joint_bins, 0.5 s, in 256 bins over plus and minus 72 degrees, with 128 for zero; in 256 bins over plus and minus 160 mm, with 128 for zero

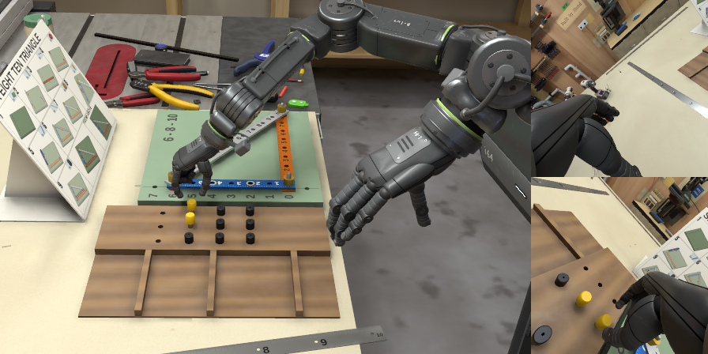R joints 96 45 -115 87 63 -44 57, 634 -241 69, 0 0 -100, 100 2 0, 18, tips 13 18 104, 12 61 106, 5 36 62, -8 34 55, -18 32 50. L joints 162 64 -132 107 101 -76 36, 471 320 393, 0 0 -100, -100 0 0, 81, tips 13 10 103, 18 -89 104, 3 -90 105, -11 -90 102, -24 -88 86. Torso joints 773. Base. Camera 710 879 829, -16 -82 -54, -98 17 3

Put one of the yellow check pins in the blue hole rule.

128 128 128 128 128 128 128 56 128 128 128 128 128 128 128 128 128 128 128 128 128 128 128 128 128 128 128 128 128 128 255 128 128 128 128 128 128 128 128 128 128 128 128 128 128 128 128 128 128 128
